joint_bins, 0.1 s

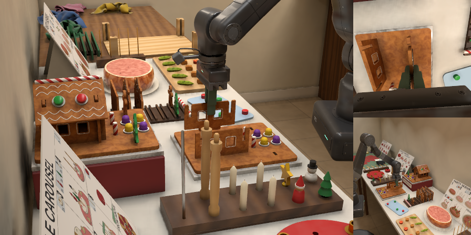R joints -25 36 92 0 52 9, 509 137 107, 0 0 -100, 28 -96 0, 6. Torso joints 435. Base. Camera 562 1266 580, 3 -91 -40, -100 -3 0

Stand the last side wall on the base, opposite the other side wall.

128 128 128 128 128 128 16 128 128 128 128
